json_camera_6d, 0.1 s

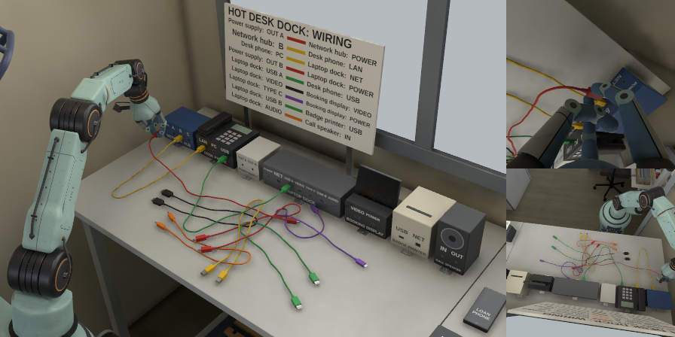R -315 -115 2098, 21 68 71, 59 -66 46, 19, tips 0 28 102, 11 3 147, -12 3 148. Base. Camera 1179, -7 -81 -58
{"arm": {"position": [-0.315, -0.115, 2.098], "rotation": [-0.777, -0.325, 0.539, 0.594, -0.660, 0.459], "gripper": 0.019, "thumb": [0.000, 0.028, 0.102], "index": [0.011, 0.003, 0.147], "middle": [-0.012, 0.003, 0.148]}, "base": [0.000, 0.000, 0.000]}

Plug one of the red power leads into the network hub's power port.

{"arm": {"position": [-0.317, -0.116, 2.109], "rotation": [-0.777, -0.324, 0.540, 0.595, -0.660, 0.459], "gripper": 0.016, "thumb": [0.000, 0.028, 0.102], "index": [-0.010, 0.001, 0.136], "middle": [0.010, 0.000, 0.136]}, "base": [0.000, 0.000, 0.000]}
